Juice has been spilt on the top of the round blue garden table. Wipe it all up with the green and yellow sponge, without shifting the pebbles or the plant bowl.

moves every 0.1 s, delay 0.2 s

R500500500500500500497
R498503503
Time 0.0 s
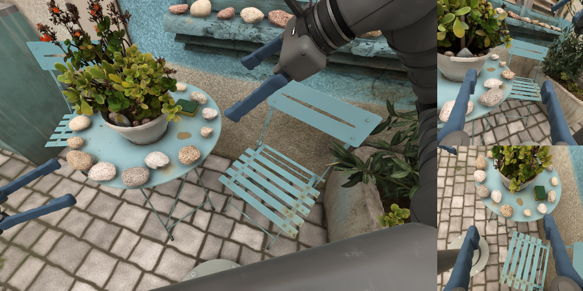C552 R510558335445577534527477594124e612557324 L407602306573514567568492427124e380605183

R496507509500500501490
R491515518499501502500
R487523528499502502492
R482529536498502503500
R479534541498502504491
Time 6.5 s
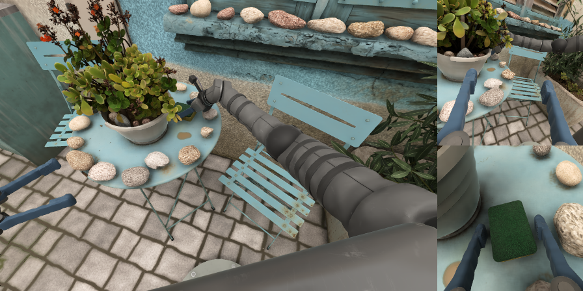C552 R457650421432566533544500590093e543595328 L407602306573514567568492427124e380605183

R500500500500500500460
hold
R500500500500500500464
hold
hold
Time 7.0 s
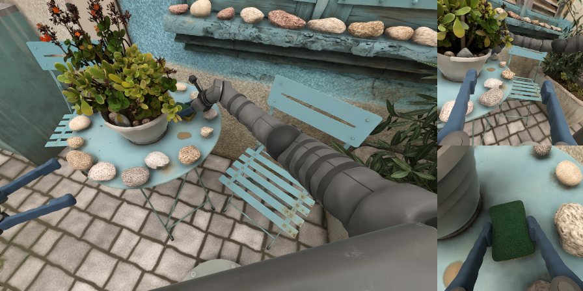C552 R457649421432565533544500590053e543595328 L407602306573514567568492427124e380605183

hold
hold
hold
R500495499
R502488496
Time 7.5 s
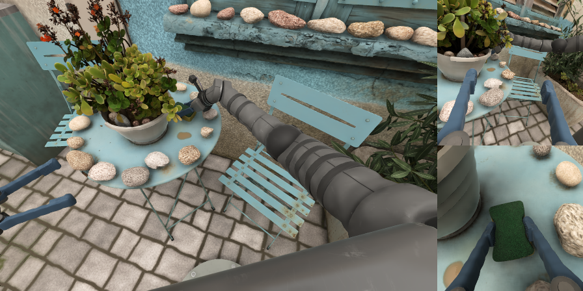C552 R457649421432565533544500590051e543595328 L407602306573514567568492427124e380605183

R505487487500499500500
R508489476
R512496465499498499500
R513498459499497499500e541525484
R512501454499496499500
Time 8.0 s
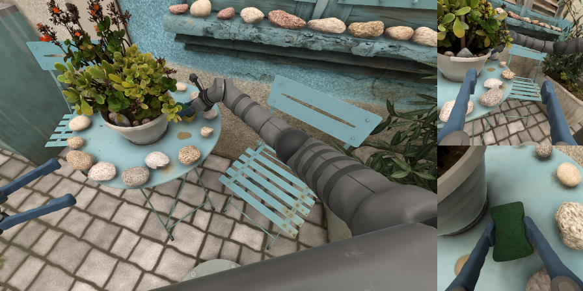C552 R459645416432566533543500590051e550598327 L407602306573514567568492427124e380605183

R508502453499496499500
R502502453
R495503455499497499500
R492503463
R491503474
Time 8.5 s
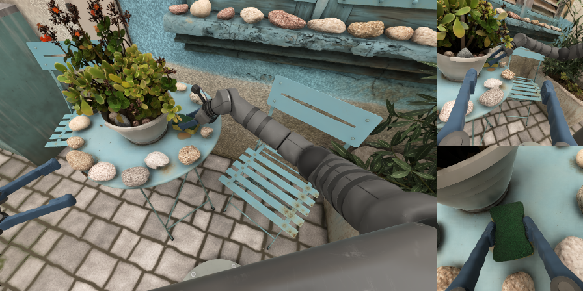C552 R462646395432567529539500592051e568609319 L407602306573514567568492427124e380605183

R494502485
R497500494500499500500
R499500498
hold
hold
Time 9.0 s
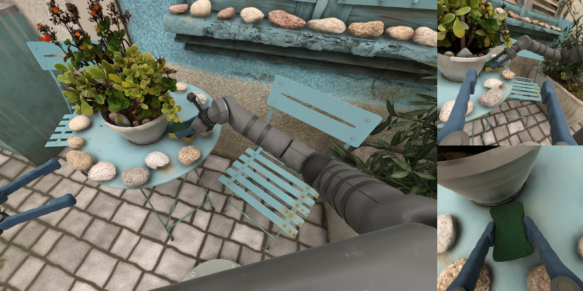C552 R460647388432568528538500592051e569611317 L407602306573514567568492427124e380605183

R499504500500498500500
R498507500500497500500
R498510501500496500500
R498510500500496500500
R498507498
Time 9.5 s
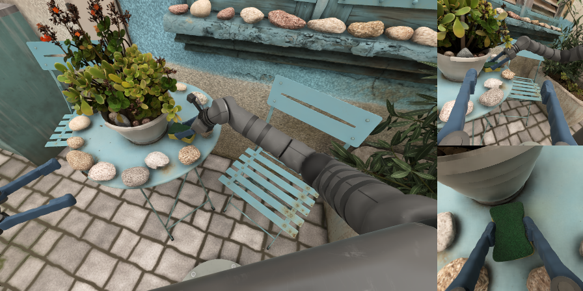C552 R460649388431568526535500594051e568611317 L407602306573514567568492427124e380605183

R497505495
R497503493
R498503492
R501503495
R504503500
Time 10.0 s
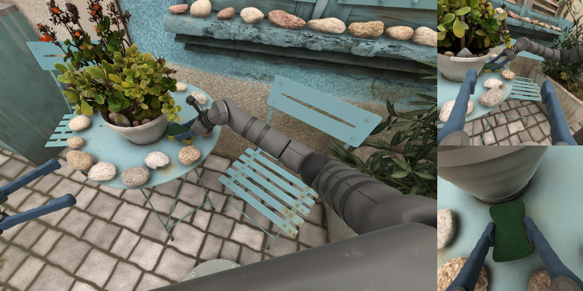C552 R459650386431568524533500594051e568611317 L407602306573514567568492427124e380605183

R507503507
R508502513
R508502518
R505502519
R501502514
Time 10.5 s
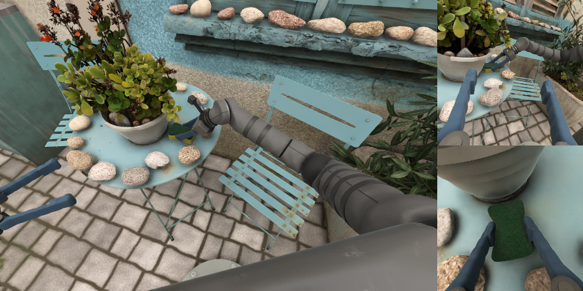C552 R461650389430568524533500595051e569610318 L407602306573514567568492427124e380605183

R497502506
R494502496
R492502488
R491502482
R493502480
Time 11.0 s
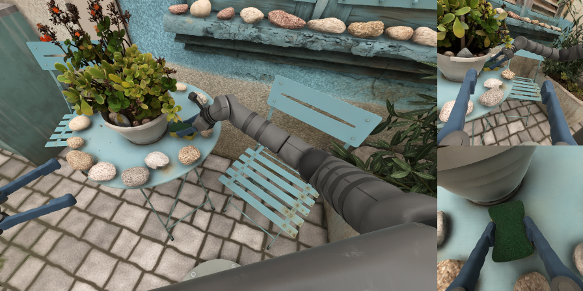C552 R460650392430568524533500594051e567609319 L407602306573514567568492427124e380605183

R497503483e503509491
R501503487
R504502493
R507502500
R508503508
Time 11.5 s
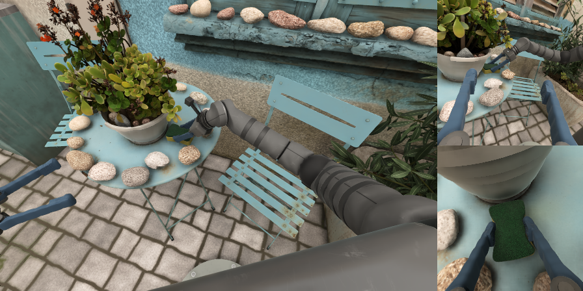C552 R458650385430568524533500594051e568612316 L407602306573514567568492427124e380605183

R509503514
R508502519
R507502520
R502502517
R499502511
